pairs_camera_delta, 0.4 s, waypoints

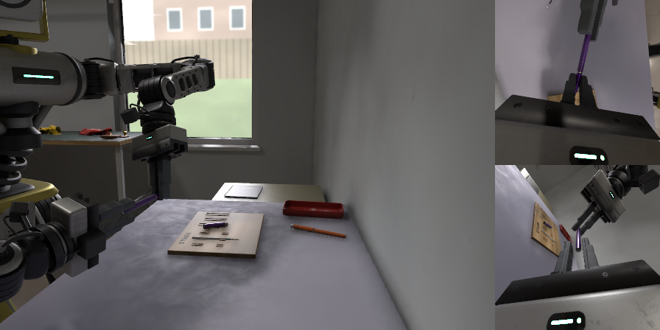R -209 80 628, 51 -25 82, 16 -91 -38, 19. L -166 54 700, 9 97 -22, -81 20 56, 9. Base. Camera 334, 0 -98 -19

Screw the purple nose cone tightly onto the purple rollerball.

R: position x=-1 y=-2 z=+0 rotation rx=-11.5 ry=+5.9 rz=-19.0 | L: position x=+0 y=+0 z=+0 grip=-8 | base forward=+0 left=+0 turn_left=+0.0
